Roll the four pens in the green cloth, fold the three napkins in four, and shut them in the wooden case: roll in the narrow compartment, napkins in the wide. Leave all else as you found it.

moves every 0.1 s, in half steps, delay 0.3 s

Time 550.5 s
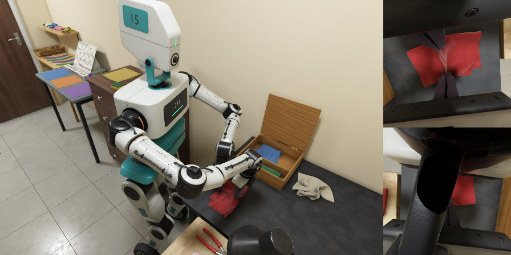C535 R551712409491599509572500570002e497630362 L534719425501600499429500430003e553650498

R500482500 L500470500498496500500
R500472500498498500500 L500462502
R502462500498498500500 L502454502498500498500
R502450500 L502444500
R502440500498500498500 L500438500
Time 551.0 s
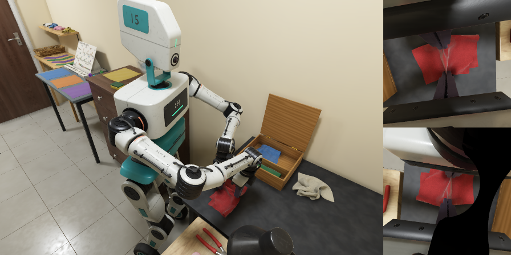C535 R551709409492599508568499573002e497629360 L534714425502600498432499427003e554649499

R500438500e499462492 L500434498498500498500
R500436500 L500434500e513464491
R502436498498500500500 L502436500e519446494
R502438500 L502438500e517440492
R502440500 L502440500500500500500e516438498
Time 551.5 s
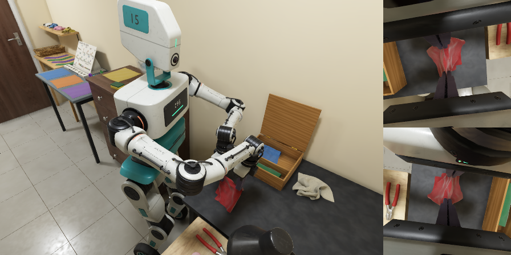C535 R552695409494600507568499573002e497621359 L535699425503600496432499427003e557643498

R502442502 L502442500e512442497
R504446500 L502446502e508456499
R502450500498500498500 L502450500500498498500e506458499
R502456500 L502456500e506452501
R500462500 L502462500500500500500e504458500
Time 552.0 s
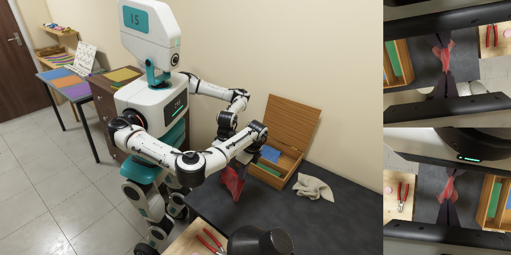C535 R552678409494600506568500573002e497613359 L535682425504600495432499427003e561628497

R502478500 L502480500
R502494500
L500500500
hold
hold
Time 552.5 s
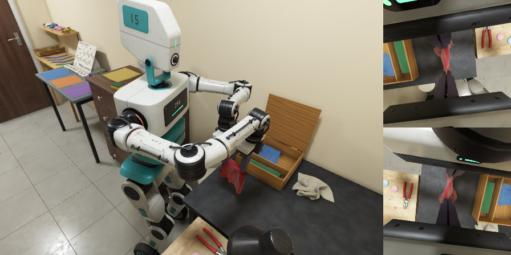C535 R553668409495600505568500573002e498607359 L536671426505600495432500427003e562618496

hold
hold
B500500505
B500500516
B500500530
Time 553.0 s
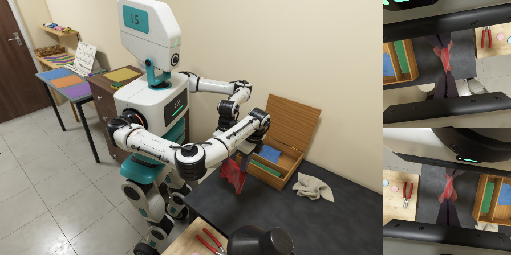C535 R553668409495600505568500573002e498607359 L536671426504600495432500427003e562618496

R502500502 B500500543
B500500553
B500500562
R500500502 L500500502 B500500568
B500500573
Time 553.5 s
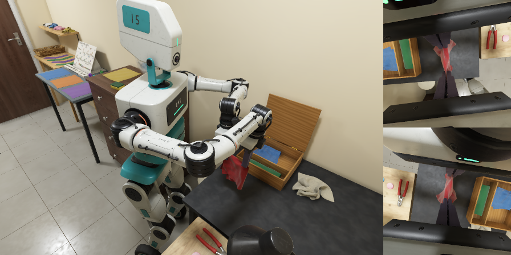C535 R557668418495600505562500579002e506607364 L539671433505600496438500421003e559618505

B500500575
B500500574
B500500569
B500500563
B500500556
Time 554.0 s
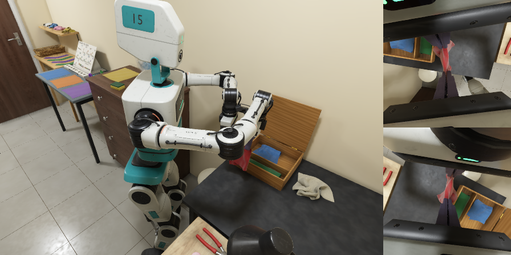C535 R566668448493600503539500592002e531607382 L544671457506600497461500408003e545618533

B500500546
B500500533
R500500498 B500500520
L500500498
R500500496
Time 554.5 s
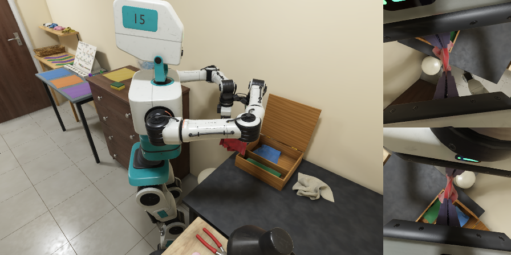C535 R567668475493600501517500598002e547607403 L543671479506600498483499402003e527618553

hold
hold
hold
hold
hold
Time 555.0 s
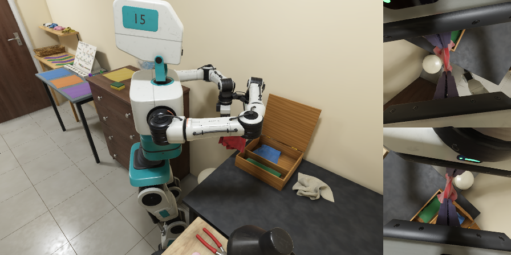C535 R566668478493600501514500599002e550607406 L543671482506600499486500401003e524618555

hold
hold
hold
hold
hold
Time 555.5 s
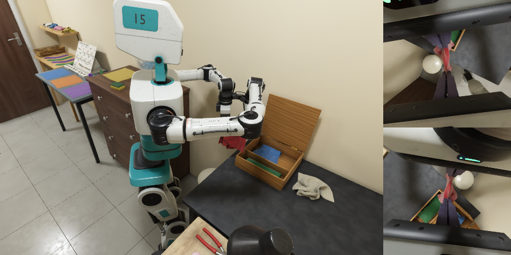C535 R566668478493600501514500599002e550607406 L543671482506600499486500401003e524618555

hold
hold
hold
hold
hold
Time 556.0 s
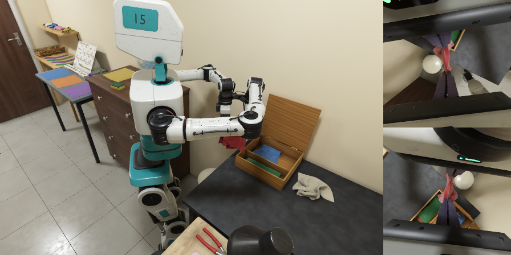C535 R566668478493600501514500599002e550607406 L543671482506600499486500401003e524618555

hold
hold
hold
hold
R511500489500506500500 L513500495500506500500
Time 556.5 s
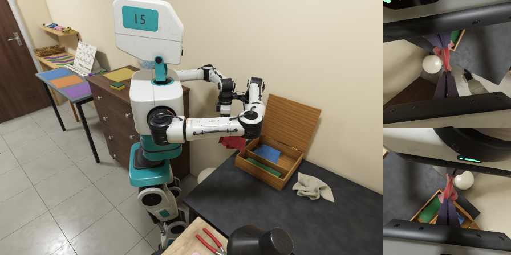C535 R566668478493600501514500599002e550607406 L543671482506600499486500401003e524618555

R524500479500514500500 L527500489500514500500
R534500469500520500500 L536500484500520500500
R536500466500522500500 L542500482500522498500
R540498462498526500500 L549500479500524498500
R545500457498528500500 L553500476500528498500
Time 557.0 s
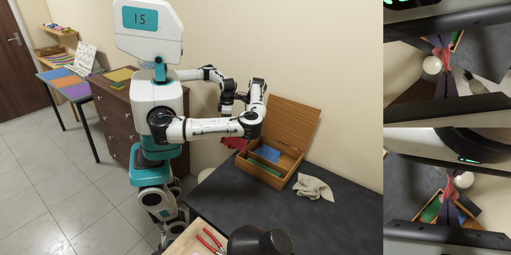C535 R569668476493600502519500598002e550607404 L546671481506600498481500402003e525618554

R550502451500530498500 L561502475500532498500
R552504447500534498500 L565502473500534498500
R550504449500534500500 L563504473498534498500
R543510452500532500500e498498482 L559508474498532498500
R537522460498526500500 L551522477500526498500
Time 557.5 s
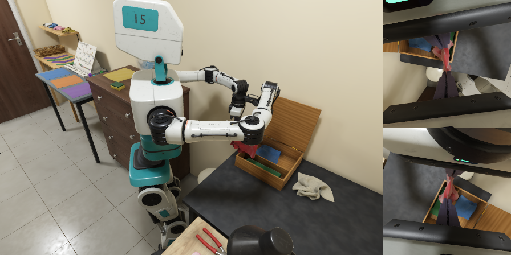C535 R581668465494600503543500590002e549608397 L560671475506600497457500410003e527617545

R528534467498520498500 L541534478500520498500
R521540478500514498500 L528540487500514498500
R513538491500508500500 L517538496498510498500
R506532501500504500500 L508530501
R504528504 L506524505
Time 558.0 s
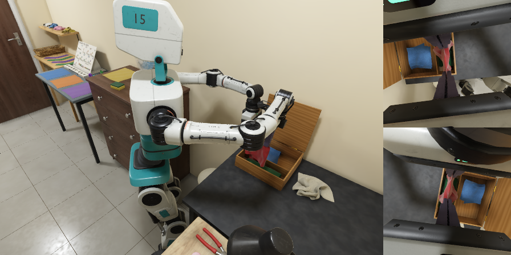C535 R592672453495600504565500576002e548610392 L574676469505600496435500424003e529617533

R502524504 L502520504
R502520504 L500516502
R500512502 L500508502
hold
R500500500
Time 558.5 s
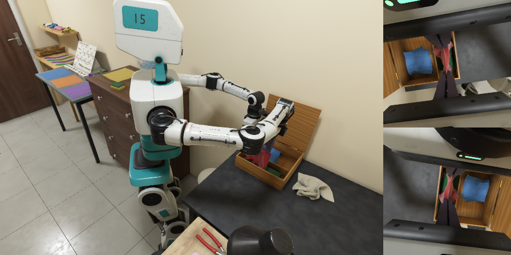C535 R594681452495600505568500573002e548614392 L577684469505600495432500427003e529622533

hold
hold
hold
hold
hold
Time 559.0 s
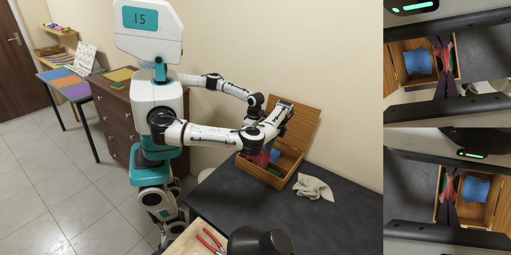C535 R594683453495600505568500573002e548615393 L577685469506600495432500427003e529622533

hold
hold
hold
hold
R491496491 L491498491
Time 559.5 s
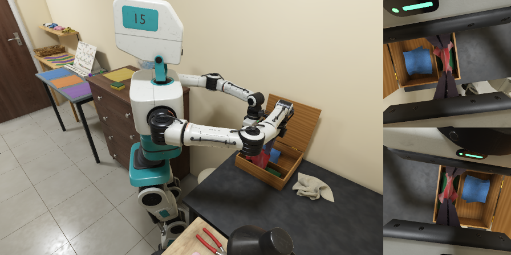C535 R594683453495600505568500573002e548615393 L577685469506600495432500427003e529622533

R484492482 L484494482
R486494484 L486494484
R493502491 L493500491
R500512500 L500512500
R504520504 L504520504e500504502
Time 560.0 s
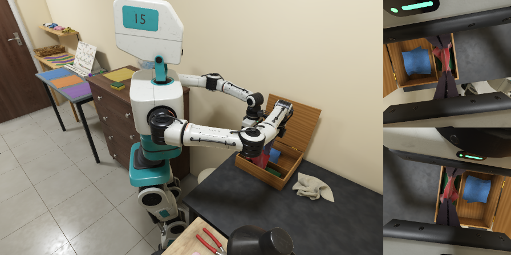C535 R592682451495600505568500573002e548615390 L575685467506600495432500427003e529622533

R504516504 L504516504
hold
hold
hold
hold
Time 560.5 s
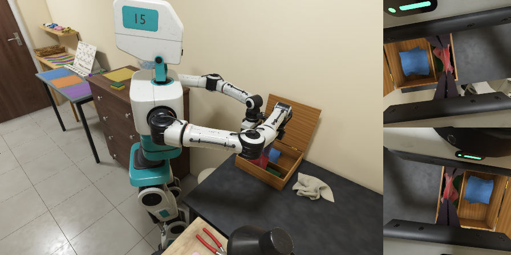C535 R592685451495600505568500573002e548616389 L575687467505600495432500427003e529623532

hold
hold
hold
hold
hold
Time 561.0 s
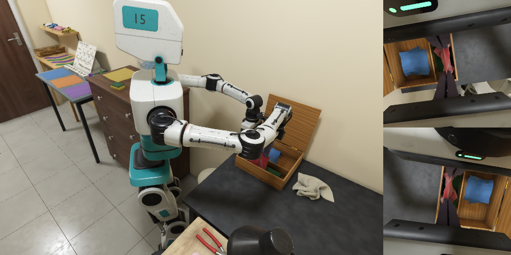C535 R592685451495600505568500573002e548616389 L575687467506600495432500427003e529623532

hold
hold
hold
hold
hold
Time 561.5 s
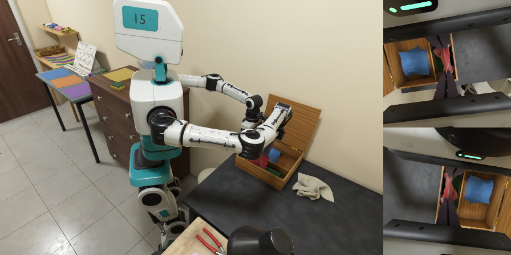C535 R592685451495600505568500573002e548616389 L575687467506600495432500427003e529623532

hold
hold
hold
R507502507 L505502507
R513504513 L513504513
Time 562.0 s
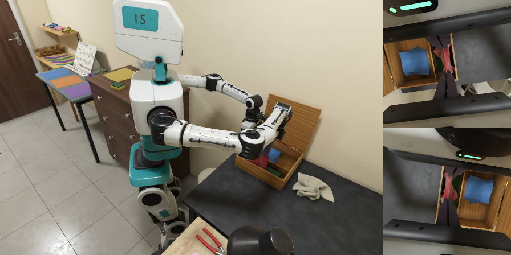C535 R592685451495600505568500573002e548616389 L575687467506600495432500427003e529623532

R516508518 L518506518
R520510520 L518508518
R524510523 L520510520
R525512525 L523512525
R527516527e503498543 L525514527502500500500
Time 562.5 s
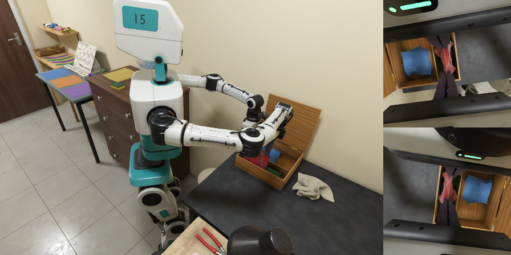C535 R594686453495600505568500573002e548617393 L577688469505600495432500427003e529623533

R529518529502502496500e505502545 L525516527502500498500
R533518532 L527518527504500496500
R532522536505500494500 L529520531505500494500
R534524536507500493500 L531524532507502495500
R538522536509500491500 L533522534507500493500
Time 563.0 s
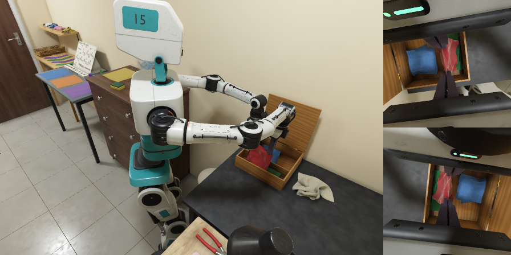C535 R601689460495600505568500573002e550618405 L583691476505600496432501427003e529624534

R538526536511500487500 L533522532511500487500
R538528538514500485500 L533522534514500485500
R536528536514500485500 L531524532514500485500
R534528534511500487500 L529526531513500487500
R531528530511502487500 L527524527511500489500
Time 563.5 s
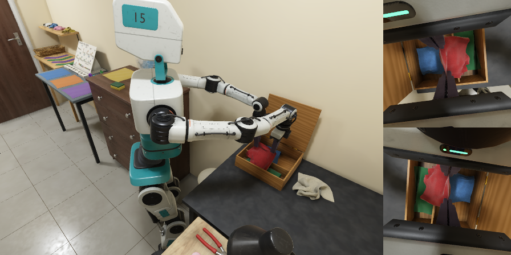C535 R610696470502599512568490573002e549622418 L591698485512599503432510428003e528626534

R527528527511502487500 L523524525511500489500
R526524523509500489500 L520524520509500489500
R522524521509500491500 L516522518509500491500
R518522516507500491500 L514518516509500493500
R515520512507500491500 L513518511507500493500
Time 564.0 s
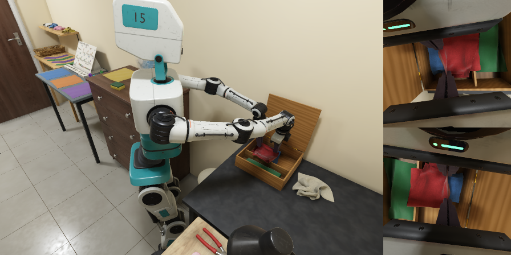C535 R618703479513596524566474570002e547627423 L599704493523596514434526429003e528628532

R513516509507502493500 L509516509507500493500
R511514507505502494500e502512502 L507514509505500494500
R509512507505500494500 L503510506504500496500e502500498
R508508505 L503508506504500496500
R504504500502500498500
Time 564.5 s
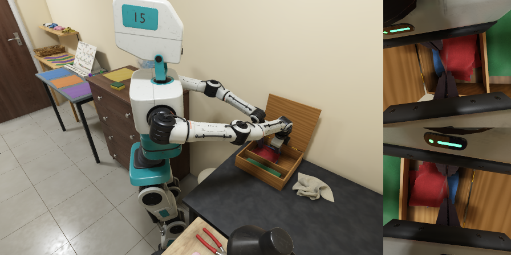C535 R623709483519593531564464568002e545631426 L603710497530593521436536432003e528631530

L498502500
R502502500
hold
hold
R504504502502500496500 L500502500502500498500
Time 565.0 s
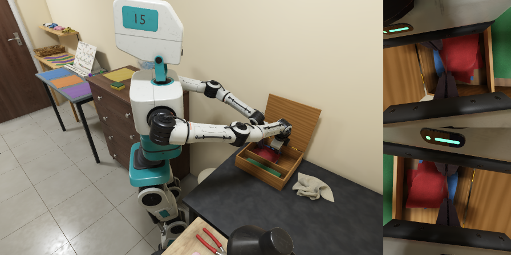C535 R624711485521592533563461567002e545633426 L604712498532592524437540433003e528631530

R508508505505500494500 L502504502504500496500
L500504502504500496500
hold
R502500498500502498500
R502500498
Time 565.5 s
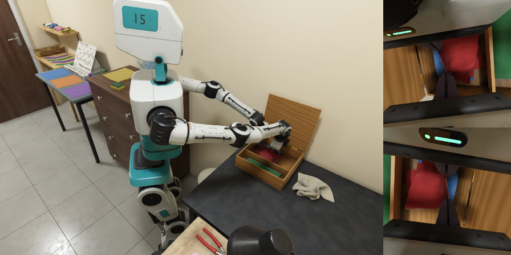C535 R624712485523591535562459567002e545634425 L605712498534591525438541434003e528631529

hold
R502500498500500500510 L498500500500500502510
R502500498500500500506 L498500500500500502506
hold
hold
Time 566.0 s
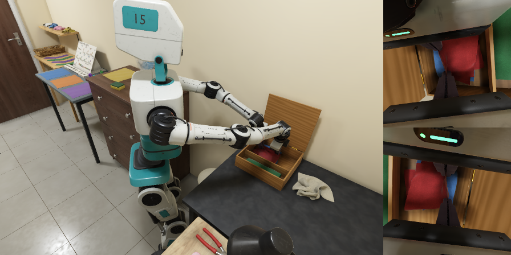C535 R624712486524590536562458566002e545634424 L605712498534590526438543434003e528632529

hold
L500498500500500500497
hold
L500500500500500500505
R500500500500500500506 L500500500500500500511
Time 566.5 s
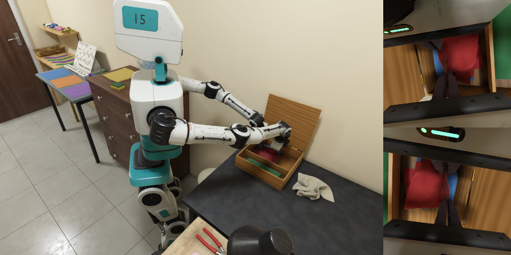C535 R625712485524590536562458566006e545634424 L604712498534590526438542434008e528632529

hold
hold
hold
hold
hold
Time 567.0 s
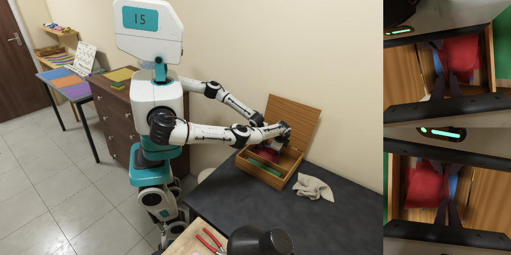C535 R625712485524590536562458566012e545634424 L604712498534590526438542434014e528632529

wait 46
R500498502500500498500 L502498502500500498503
R502498502502500498503 L504496504502500496507
R504498502502500498500 L505494507
R504496504502500496500 L507494507502500498510
R502496504502500496500 L511494509502500496500
R502496502502500498500 L511496511504500496500
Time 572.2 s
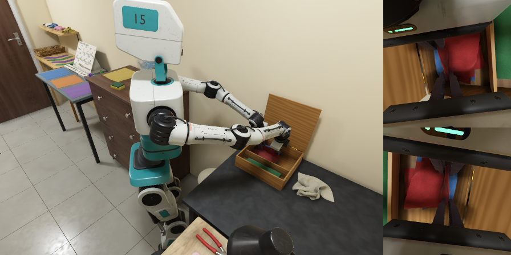C535 R625712485524590536562457566012e546634423 L605712499535590527438544434015e528631530

R502494502502500498500 L511496511
R502490502502500498500 L509492509
R500480498 L506482505
R498470498500500500503 L502470502
R495460493498500504500 L496460496498500502500
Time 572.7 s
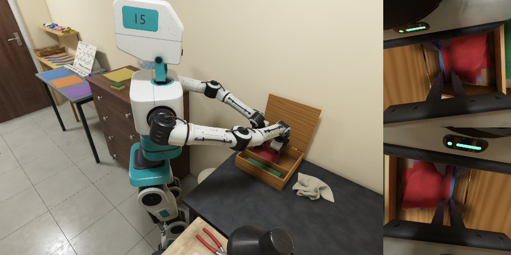C535 R626710486527588538561454565015e546635421 L608710502537588529439547436024e528631529

R489452491495500508505 L491452491493500505500
R484446484493500507500 L485448486491500507500
R478444478491500507506e511458473 L480444482491500509500
R477446475489500509500 L476446477491500511500
R476450477489498511500 L478450478491500511500
